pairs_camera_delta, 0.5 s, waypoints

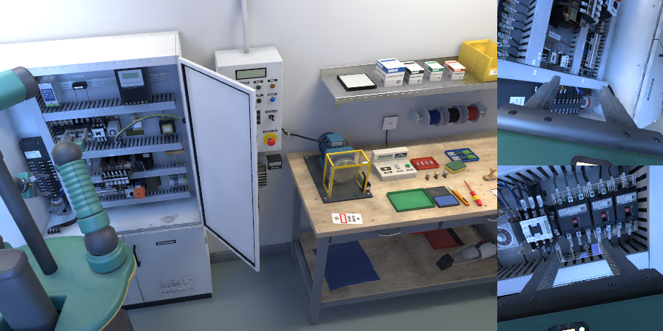R -799 -154 1817, -15 -59 79, -99 13 -10, 74. L -930 88 1798, 18 2 98, 12 99 -4, 69. Base. Camera 2259, -3 -80 -60

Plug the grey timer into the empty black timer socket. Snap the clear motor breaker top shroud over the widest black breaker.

R: position x=-5 y=-26 z=+33 rotation rx=+0.2 ry=-0.2 rz=+0.4 grip=-5 | L: position x=+0 y=+0 z=+0 rotation rx=+0.1 ry=+0.0 rz=+0.1 | base forward=+0 left=+0 turn_left=+0.0
